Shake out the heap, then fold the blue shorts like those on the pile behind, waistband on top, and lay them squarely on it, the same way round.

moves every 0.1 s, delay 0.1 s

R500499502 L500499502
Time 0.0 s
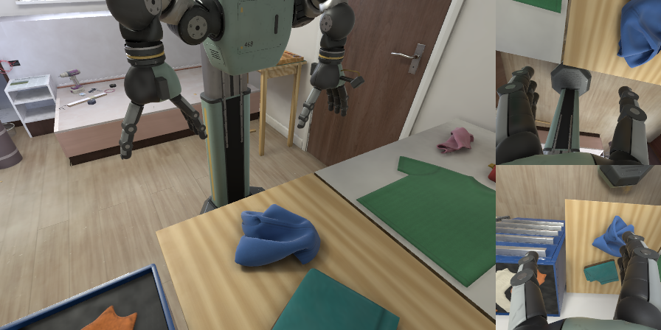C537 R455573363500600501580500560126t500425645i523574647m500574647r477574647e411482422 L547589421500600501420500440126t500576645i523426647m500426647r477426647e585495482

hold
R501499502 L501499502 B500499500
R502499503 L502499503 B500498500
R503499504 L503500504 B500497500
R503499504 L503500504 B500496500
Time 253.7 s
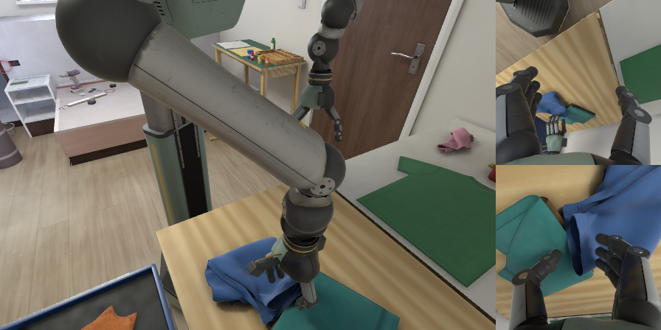C537 R518636323498600503454497589052t500464645i523535647m500535647r477534647e462518324 L542603415499599483600500495121t500571645i523431647m500431646r477431647e581502483

R498480502499500499500i500501500m500501500r500501500
R495479504498500499500i500501500m500501500
R490478508498500499500t500499500i500502500m500502500r500502500
R486478512497500499500
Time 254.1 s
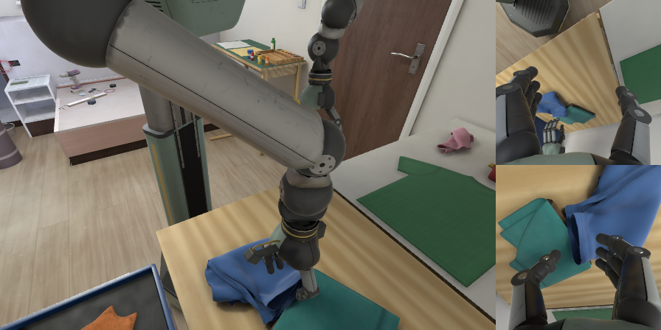C537 R517628324500600501454499589055t500463645i523535647m500535647r477535647e458513322 L542603415499599483600500495121t500571645i523431647m500431646r477431647e581502483

R484482515497500498500t500498500e484488494
R483489517497500498500
R483495518497500499500i500501500m500501500r500501500
R483498520498500499500
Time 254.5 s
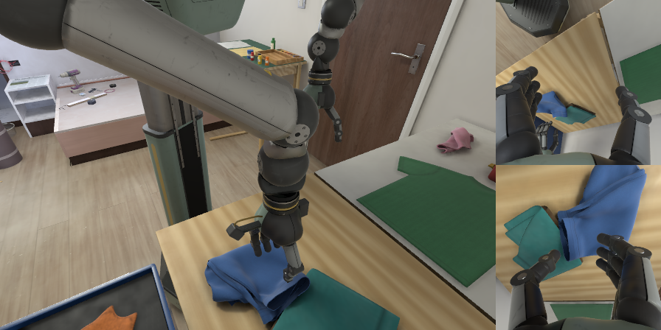C537 R510622330502600496454505589057t500462645i523537647m500537647r477537647e449508319 L542603416499599483600500495121t500571645i523431647m500431646r477431647e581502483

R483499521498500499500m500501500r500501500
R482500522497500499500t500499500i500501500m500501500r500501500
R483500522
R485499521498500499500
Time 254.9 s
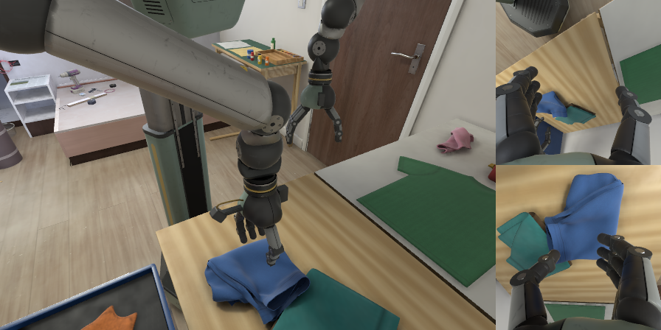C537 R502622338504600492454509588058t500461645i523537647m500537647r477537647e444509318 L542603415499599483600500495121t500571645i523431647m500431646r477431647e581502483

R487499517
R490499512
R495499507
hold
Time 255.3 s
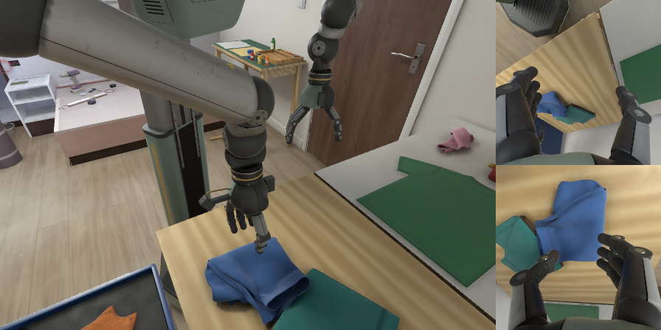C537 R497621345505599491454510588059t500461645i523538647m500538647r477537647e441510318 L542603416499599483600500495121t500571645i523431647m500431646r477431647e581502483

hold
R500499501499500500500
hold
R499502503
R497506507499500499500
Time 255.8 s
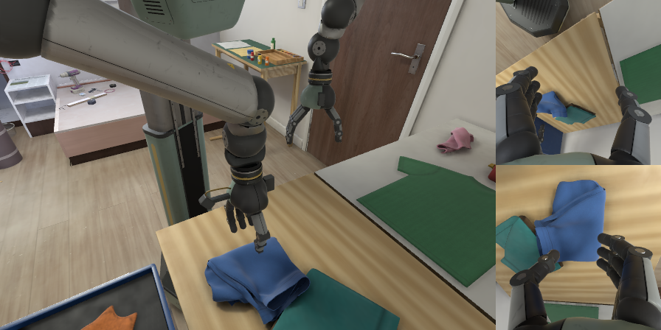C537 R498622345505599490454511588059t500461645i523538647m500538647r477537647e441510318 L542603415499599483600500495121t500571645i523431647m500431646r477431647e581502483

R496510511498500498500t500502500i500499500m500499500r500499500
R495515515496500498500t500506499i500497500m500497500r500497500
R494519517495501498500t500503500e512514504
R494520517495501497500t500504500e512514505
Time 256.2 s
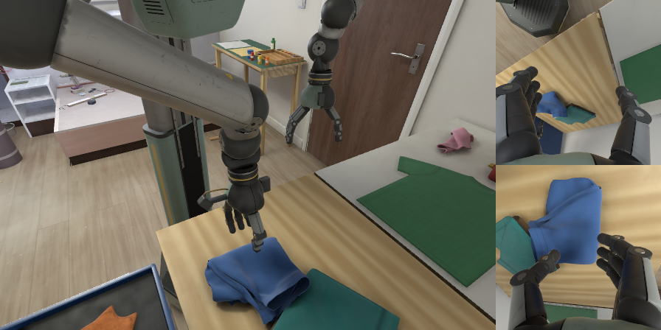C537 R496626348507599487454514588057t500462645i523537647m500537647r477537647e443513319 L542603415499599483600500495121t500571645i523431647m500431646r477431647e581502483

R495520514495500497500t500501500
R496520511495500497500t500502500i500499500m500499500r500499500
R497518507496501498500t500505499i500497499m500497499r500497499
R498517504t500501500i500499500m500499500r500499500
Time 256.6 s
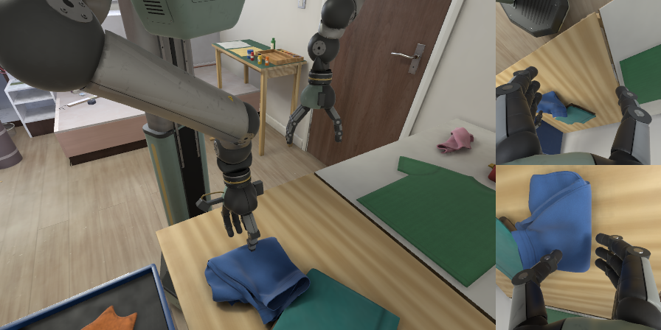C537 R494635354511597480456523587052t500465645i523535647m500535647r477535647e447520321 L542603416499599483600500495121t500571645i523431647m500431646r477431647e581502483

R499517502t500504500i500498500m500498500r500498500
R499516501t500499500
R499514501r500499500
R499512501t500498500
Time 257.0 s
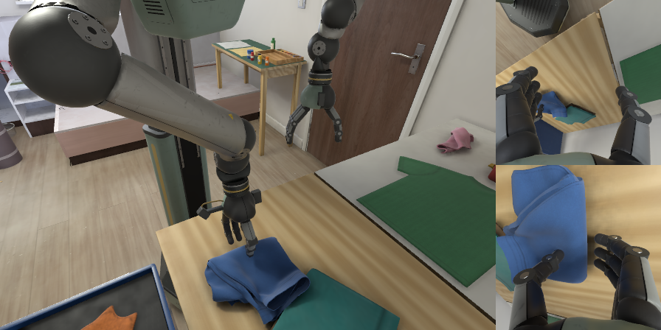C537 R494643355511597478457524587047t500468645i523533647m500533646r477533647e449525323 L542603416499599483600500495121t500571645i523431647m500431646r477431647e581502483

R500509501
R500506501
hold
R500503501
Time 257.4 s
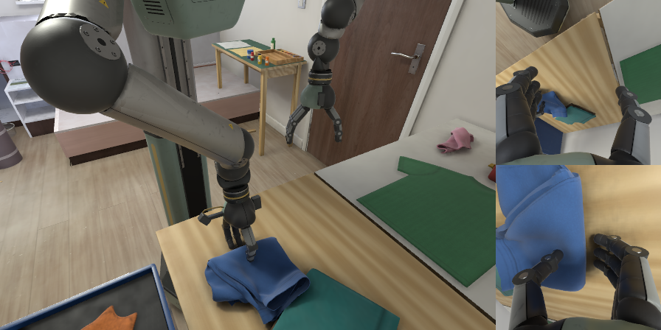C537 R494647355511597479457524587047t500467645i523532646m500532646r477531646e449527324 L542603416499599483600500495121t500571645i523431647m500431646r477431647e581502483

R500502500
R500502500
Ri500502501m500502501r500502501
R500502500500500500500t500503500i500499501m500499501r500499501
R501502499502500501500i500499500m500499500r500499500
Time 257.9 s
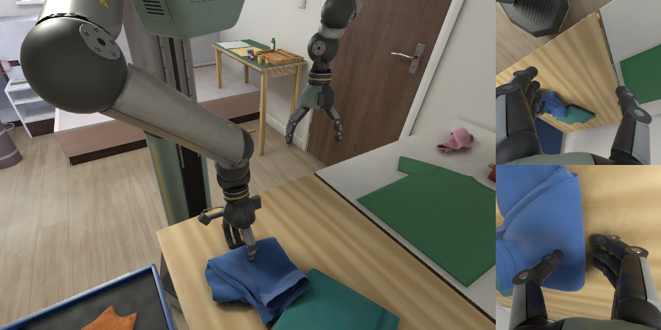C537 R494648355511597479456524587046t500466645i523531646m500531646r477530646e449527324 L542603416499599483600500495121t500571645i523431647m500431646r477431647e581502483

R502503499503500501500t500508499i500497500m500497500r500497500
R502503498503500501500t500512497i500494499m500494499r500494499
R501502498t500510498
R501502498499501500500t500511497i500493499m500493499r500493499
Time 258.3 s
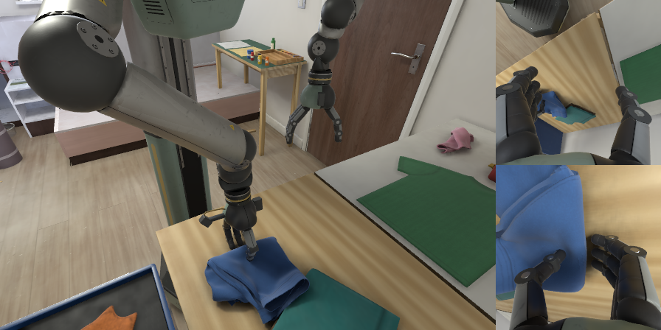C537 R494648355509598484456519588037t500473644i523527646m500527646r477527646e449526324 L542603416499599483600500495121t500571645i523431647m500431646r477431647e581502483

R500500498498500499500t500507499i500495500m500495500r500495500
R500500498t500509498i500494500m500494500r500494500
R500499499502500501500i500495500m500495500r500495500
R500497498506500503500t500507498i500495499m500495499r500495499
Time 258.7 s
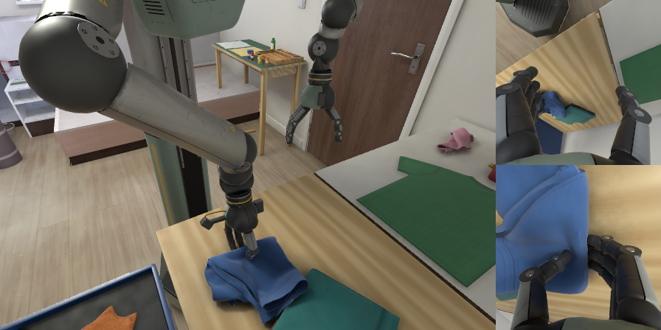C537 R495649354509598483456520587021t500482642i523521645m500521645r477520645e449527324 L542603416499599483600500495121t500571645i523431647m500431646r477431647e581502483

R501497497508500504500t500507498i500495499m500495499r500495499
R501497498509500505500t500506499
R501497498510500506500i500496500m500496500r500496500
R501497498512500506500t500504500m500496500
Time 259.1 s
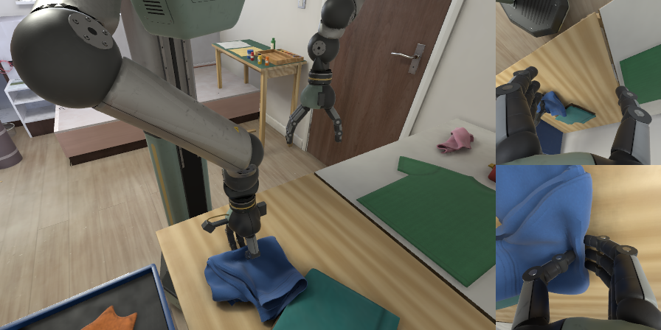C537 R495648353504600493455508589011t500487641i523516645m500516645r477515645e449524323 L542603415499599483600500495121t500571645i523431647m500431646r477431647e581502483

R501497498510500505500i500497500r500497500
Rt500502500
Rt500500501i500499500m500497500r500499500
Rt500498501m500498500
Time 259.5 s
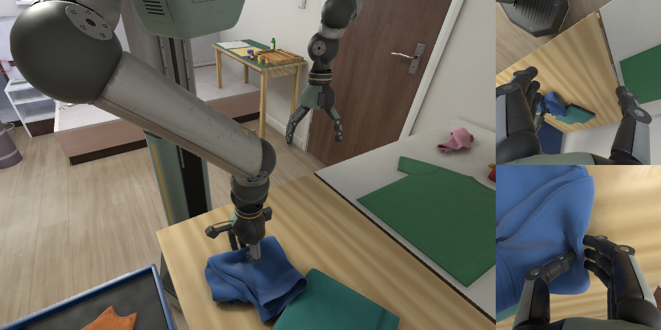C537 R495647352497600506455493589009t500488642i523514645m500516646r477514645e450523323 L542603415499599483600500495121t500571645i523431647m500431646r477431647e581502483

Rt500498502i500500501r500500501
R500500501t500497501i500501501m500499500
Rt500501500i500499500m500498500r500499500
Rt500506498i500496499m500495499r500496499
Rt500510496i500494498m500493498r500494498
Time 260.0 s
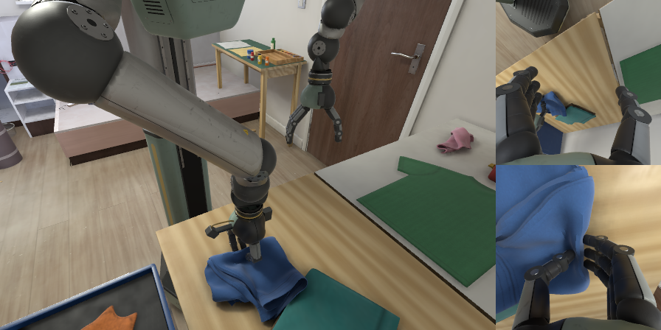C537 R495647352497600506455493589011t500486643i523515646m500515646r477514646e450523323 L542603416499599483600500495121t500571645i523431647m500431646r477431647e581502483

Rt500513495i500492497m500491497r500492497
Rt500512495i500493498m500491497
R499499501t500511495i500494498r500493498
Rt500511495i500494498m500490497
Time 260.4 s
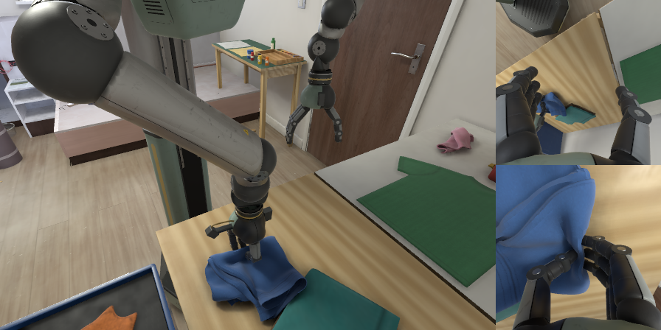C537 R495647352497600506455493589006t500490642i523510645m500514646r477510645e450523323 L542603416499599483600500495121t500571645i523431647m500431646r477431647e581502483

R500499501
hold
hold
Rt500512495r500494498
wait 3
Ri500494498m500489496
R499498501e503496499
R500495500499500499500
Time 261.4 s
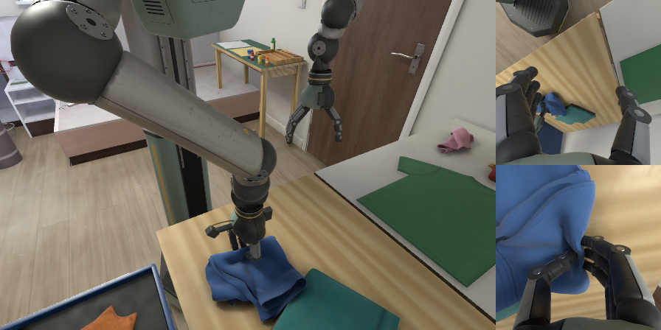C537 R495647352497600506455493589006t500490643i523509645m500514647r477509645e450523323 L542603416499599483600500495121t500571645i523431647m500431646r477431647e581502483

R501491500497501498500
R500487499495501498500
R500485499495500497500r500494498
R501485498495500497500
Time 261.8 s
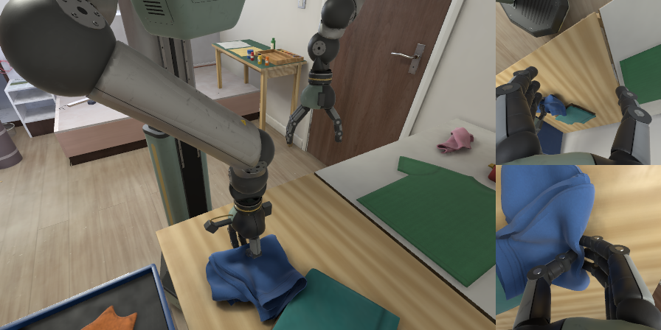C537 R496643351500600501455499589006t500490643i523508645m500514646r477509645e449521322 L542603415499599483600500495121t500571645i523431647m500431646r477431647e581502483

R501484498495500498500t500513494
R501484498494500498500
R501487499495500498500
R501489500496500498500
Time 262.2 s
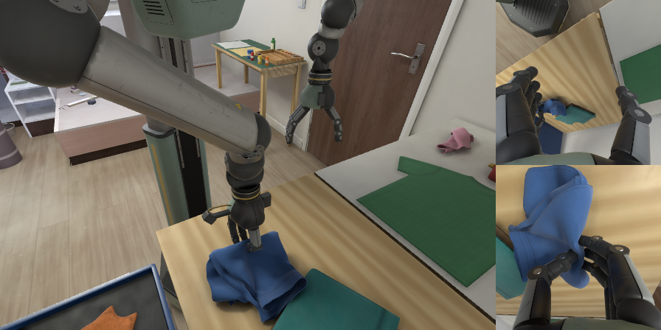C537 R496636350503600493455508589006t500490643i523507644m500514646r477508645e447518320 L542603415499599483600500495121t500571645i523431647m500431646r477431647e581502483

R501493500
R500496501
hold
hold
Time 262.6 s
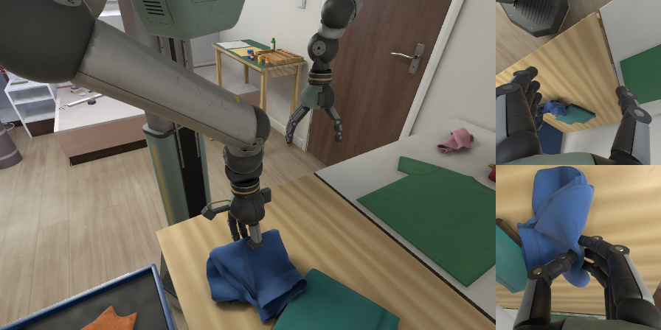C537 R497634349505599491456510589006t500490643i523507644m500514646r477508645e446516320 L542603415499599483600500495121t500571645i523431647m500431646r477431647e581502483

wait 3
R500495499499500500500
R501490497
R502484496499499499500
R502480494
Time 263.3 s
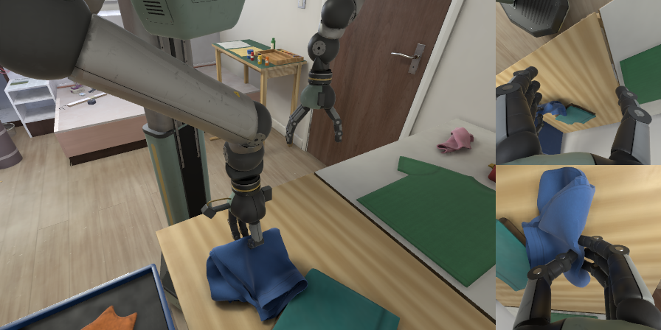C537 R497631348505599490455511589006t500490643i523507644m500514646r477508645e446515320 L542603415499599483600500495121t500571645i523431647m500431646r477431647e581502483

R503477491
R505476491498500500500
R506475490
R507475490498499499500e499484497
